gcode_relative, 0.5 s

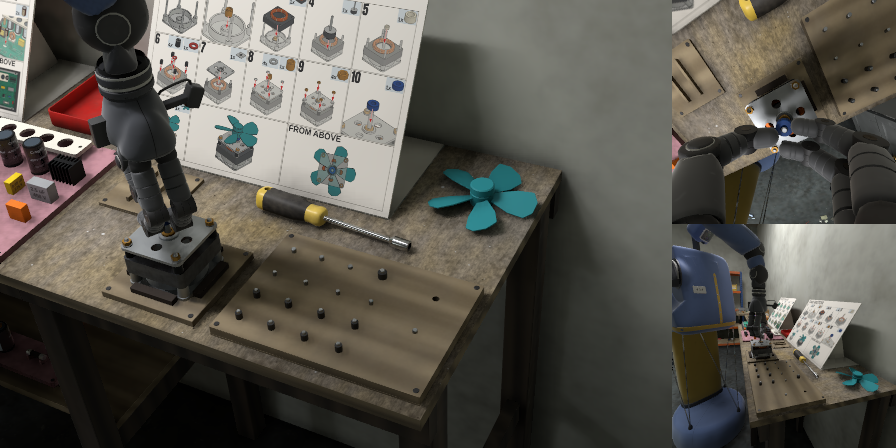R 602 3 86, 0 -1 -100, 43 -90 0, 7, tips 0 -18 159, 15 17 160, -15 5 159. Camera 787 -917 766, 2 79 -62, 99 -9 -7

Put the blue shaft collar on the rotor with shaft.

G91 G1 X-0.3 Y0.0 Z-12.0 A0.0 B0.0 C0.0 S0.0
